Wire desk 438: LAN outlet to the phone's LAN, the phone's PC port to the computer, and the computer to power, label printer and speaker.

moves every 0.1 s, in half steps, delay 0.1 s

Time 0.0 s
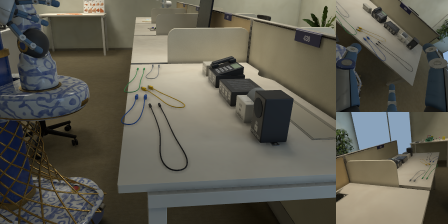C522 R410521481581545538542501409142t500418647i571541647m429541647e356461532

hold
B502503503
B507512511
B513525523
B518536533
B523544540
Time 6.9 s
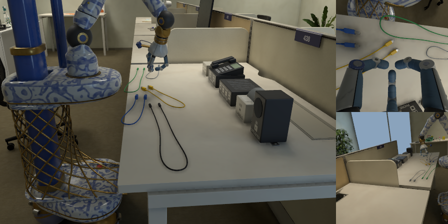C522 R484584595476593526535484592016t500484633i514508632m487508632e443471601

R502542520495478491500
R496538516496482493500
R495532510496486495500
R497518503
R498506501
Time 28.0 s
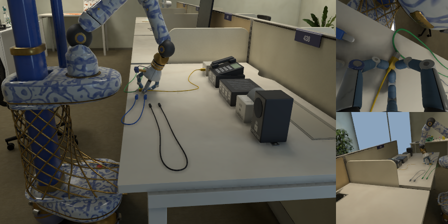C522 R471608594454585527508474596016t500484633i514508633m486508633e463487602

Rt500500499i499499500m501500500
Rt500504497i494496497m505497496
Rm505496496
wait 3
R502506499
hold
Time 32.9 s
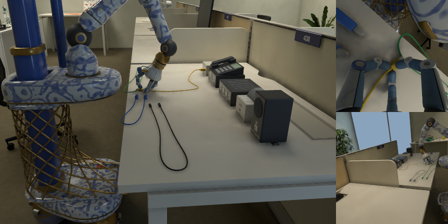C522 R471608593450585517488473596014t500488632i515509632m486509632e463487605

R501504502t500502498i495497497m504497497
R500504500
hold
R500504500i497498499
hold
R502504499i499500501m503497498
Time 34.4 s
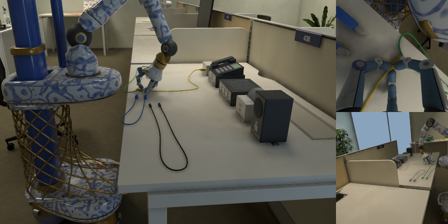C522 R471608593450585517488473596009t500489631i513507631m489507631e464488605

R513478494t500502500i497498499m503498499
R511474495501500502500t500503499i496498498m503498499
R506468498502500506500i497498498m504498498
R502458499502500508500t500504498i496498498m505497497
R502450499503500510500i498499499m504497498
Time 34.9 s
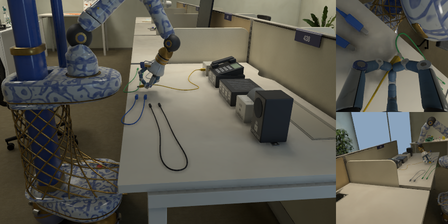C522 R474601593448583518488472595004t500490631i508505629m491506631e462485604

R500458500502500508500i499499500
R500480500t500504498i498498500m505496497
R500496500501500502500i499499500m504497497
Ri498499500m505496497
Rt500506497i497498498m506495496
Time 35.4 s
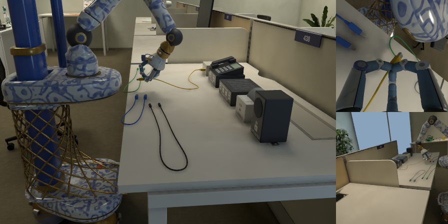C522 R474594593445581519489471595002t500491632i506504629m491506631e459482602

R503500503501506502500t500507496i496497497m508494494e504506505
R513498509501518502500i496497497m508494494e507508502
R521496514502528501500t500506496i497498498m507494495
R524494518504534501500t500507496i495497497m508494494
R526494517502536501500
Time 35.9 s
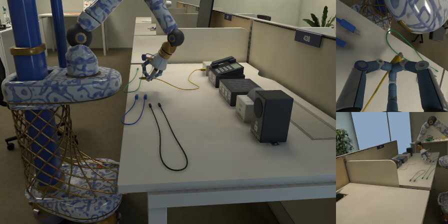C522 R477593595447580528505469595001t500492632i506504629m492506632e460484602

R529494518503536503500
R527494519505538503500t500507495m509493493
R527496519504538501500
R527494519504538499500t500508495i494496496
R527494519504538499500t500507495i495496496e497496497
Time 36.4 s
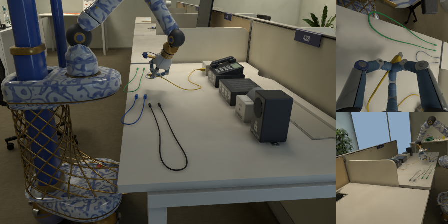C522 R484592601458578546535467588001t500492632i506504630m492507632e462484598

R525496520504538501500
R527496519504536501500m509493493
R526496517504536499500
R525496520504538499500
R525496520504538499500
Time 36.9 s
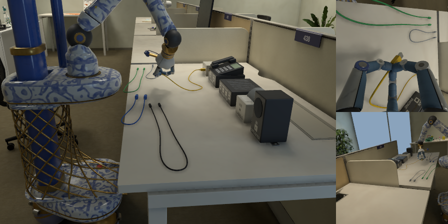C522 R492591607479576561565464567001t500492633i506504630m492507632e461482597

R525498520501538498500t500508494i494496495m510493492
R525498520501538498500t500508495i495496496m509493493
R525498522503538497500i494496496m510493493e486490508
R527498521503536497500t500509493i493495494m511492491
R525500522501536498500t500508494i494495495m510492492
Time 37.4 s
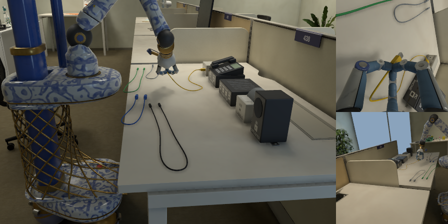C522 R500590613503575567584462538001t500492633i506504630m492507633e457479597

R525500520501538498500
R525500522501538498500t500509493i493495494m511492491
R525500522501538498500t500510493i491494493m513491490
R525502522501536498500t500511492i491494492m513490489
R525502522501538498500
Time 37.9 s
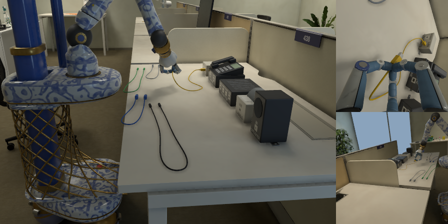C522 R508590619528573562591460506001t500492633i505504630m492507633e452476600

R526504523499538496500t500510493i492494494m512491490
R526504523499536496500t500511492i491493492m513490489
R526506523499538496500
R526506523499538498500
R527508525499538498500
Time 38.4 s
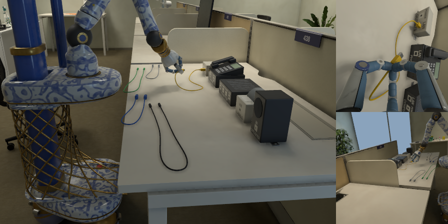C522 R516592625550573548587458474001t500492633i505504630m492507633e448475605

R528508525497538497500
R528508525497538497500
R528510525498538499500e478522573
R528510525498538499500e471532588
R528508525497538497500e464540595
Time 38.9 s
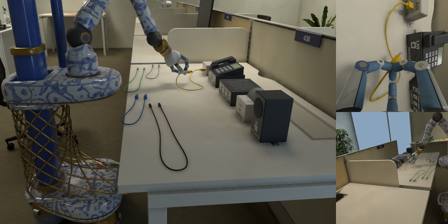C522 R524595631563573526572457446001t500492633i505504630m492507633e444478619

R531508526497538497500e462548593
R533510527497536497500e463556591
R537510526497536497500e468562581
R540512521497532497500e480560565
R541514517497524497500
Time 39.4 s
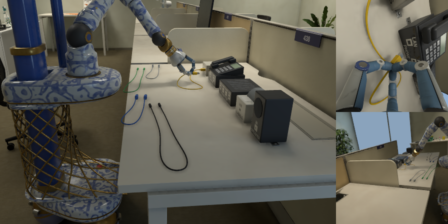C522 R533598637569572501549455425001t500492633i505504630m492506633e436491642

R540514513498518499500
R538514509499514498500t500510493i492495494m512491491
R529512506499508498500t500508494i494496495m510493492
R513506502500504500500
Rt500509494
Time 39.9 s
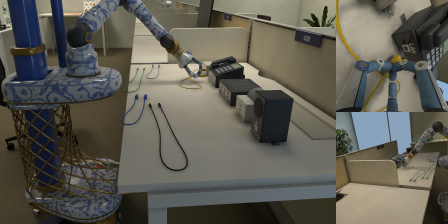C522 R542601640569572490537453420001t500492633i505504631m492507633e439502648

Rm510492492
R500498500
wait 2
R502498499
hold
R500498500
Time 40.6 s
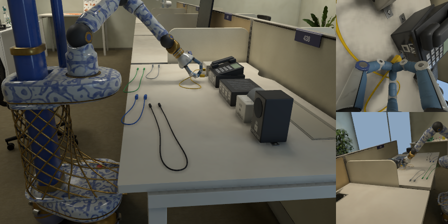C522 R543601640569572490537453420001t500492634i505504631m492507633e440501648

hold
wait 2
R504498501498500499500
R507496502496498499500
R507496504496498501500
R507496504
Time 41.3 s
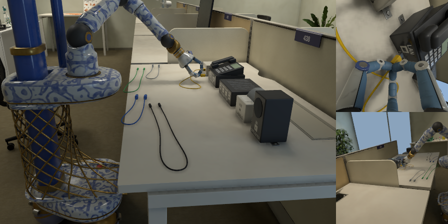C522 R544601640569571490538452421001t500492634i505504631m492507633e440502648

R508496506498500501500
R509496503496500499500
R510500499
R508502498
R507504496
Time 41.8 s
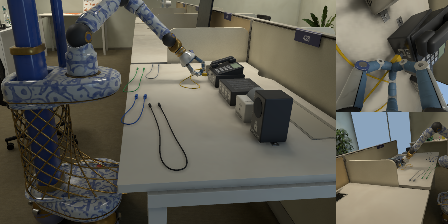C522 R546600641569571488538450422001t500492634i505504631m492507633e441503648

R510504497
R510502499e515496487
R509498501e514492485
R507496502e508496493
Rt500510493i492495494m511492491e502500499
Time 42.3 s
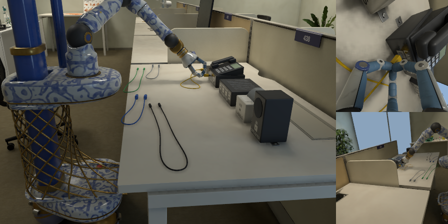C522 R548600640569571488538450422001t500492634i505504631m492507633e444502646

Rt500511492i491494493m513491489
Rt500512491i490493491m514490488
Rt500514489i487491488m517488484
R508500500t500521480i479486476m525483471
R513500500t500526474i474484467m530481461
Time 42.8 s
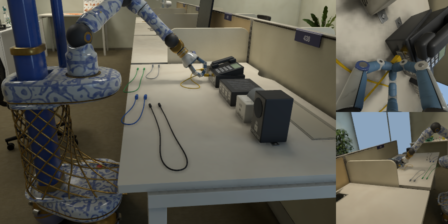C522 R548600641569571488538450422000t500492634i505504631m492507633e444502646

R517500501t500526473i474484466
R519498500
R519498500
R521498502
R521498502
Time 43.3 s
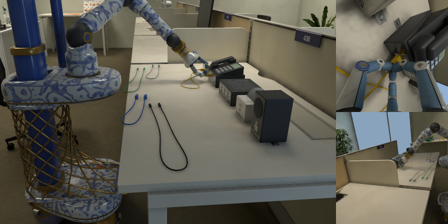C522 R550601641569571487538450422000t500493633i504504630m491506633e447503644

hold
R513498502
R505498503
R500498500
R496498499
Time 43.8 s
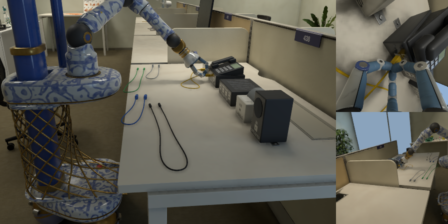C522 R551601641569571488538450422000t500493633i504504630m491506633e447503644

R496498499500500500500
Rt500527473m531481460
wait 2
R496498499t500524476i477484471m529481464
Rt500512487i487490486m518487481
Rt500497497i503500499m502497495
Rt500491499i510504502m494501499
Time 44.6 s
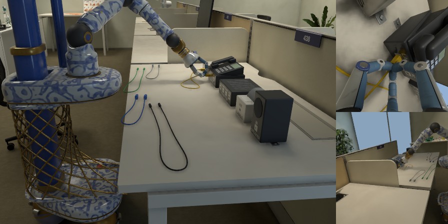C522 R550601641569571488538450422000t500493634i504504631m492507634e446502644

Rt500491499m493502499
Rm493503500
Rt500498500m497501501
hold
Rm501500500
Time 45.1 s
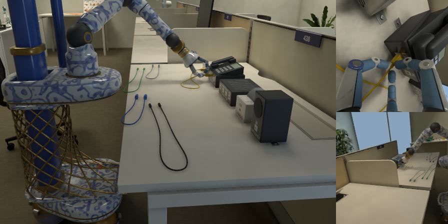C522 R550600641569571488538450422017t500484632i514508633m486508633e446502645

Rm501500500
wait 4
R498502501
hold
hold
hold
R488482495501496502500
R474464489501490502500
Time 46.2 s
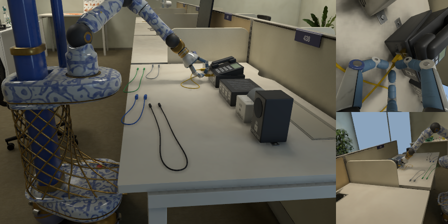C522 R549601641569571488538450422017t500484632i514508633m486508633e445503645

R466460479502482501500
R463468467502478501500
R456478453502472501500
R449482442502468501500
R447484437504466501500
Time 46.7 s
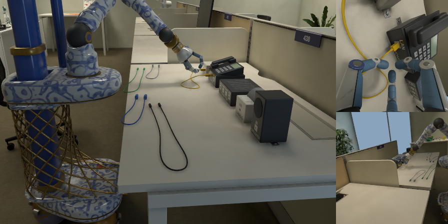C522 R540592634569572502552452430017t500484632i514508633m486508633e437494644

R449486434504464501500
R451488435502464501500
R451488435503464503500
R450488438502464506500
R450492438502464506500
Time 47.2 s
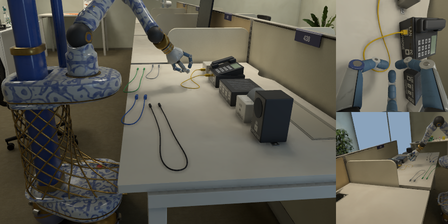C522 R525588617563572527573455449017t500484632i514508633m486508633e439489638

R451494435500464506500
R451494435499464509500
R450494438499464511500
R452496437497466511500
R454500439493466511500
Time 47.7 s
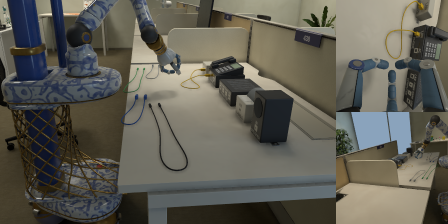C522 R510586601546576546589460477017t500484632i514508633m486508633e450485624

R454502439491466511500
R454502439489466512500
R455502441486466510500
R455504443486466510500e525514480
R455506443485466511500e524516484
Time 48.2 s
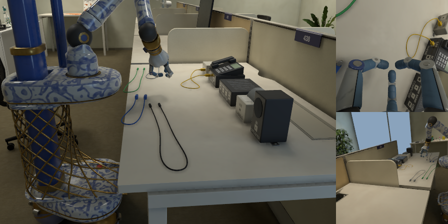C522 R497586585524583550594468509017t500484632i514508633m486508633e458486613

R455508443482468510500e519512486
R455508443481468506500e515510489
R455508443481468506500e512508490
R454510445481468506500e510508491
R456520451482468503500e511512495
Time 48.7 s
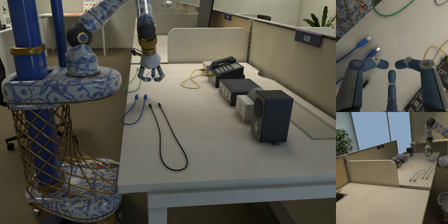C522 R483588570504591542588478541017t500484632i514508633m486508633e462488609

R463530461482468501500e513514500
R475540478485476500500e514518504
R486542494492484500500
R494526502494490502500
R498508501
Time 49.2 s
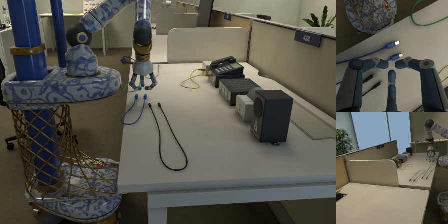C522 R474597562494595530576485563017t500484632i514508633m486508633e466492609

hold
hold
R500508506493490498500t500502500i498499500m502499500
R497516511486480496500t500503499i496498498m503498498
R496518514482478495500t500502500i499499500m501499500
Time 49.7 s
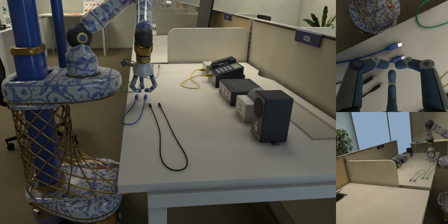C522 R474599562493596526573487568016t500484632i514508633m486508633e465493611

R498518513482478495500t500503499i496498498m504498498e479506548
R496520514482478495500t500500501i501500501m500500501
R497520511482478495500
R498516507487482498500
R499512504493488498500
